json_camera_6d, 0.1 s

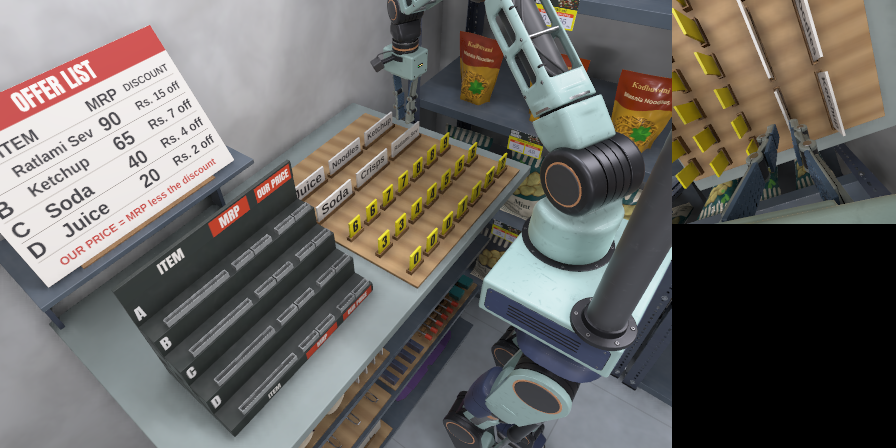R 185 -297 1290, 10 71 70, -68 -47 56, 20. Base. Camera 847, -10 -70 -70
{"arm": {"position": [0.185, -0.297, 1.290], "rotation": [-0.724, 0.533, -0.439, -0.683, -0.466, 0.562], "gripper": 0.020}, "base": [0.000, 0.000, 0.000]}

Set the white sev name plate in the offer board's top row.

{"arm": {"position": [0.188, -0.294, 1.305], "rotation": [-0.662, 0.569, -0.488, -0.745, -0.423, 0.516], "gripper": 0.020}, "base": [0.000, 0.000, 0.000]}
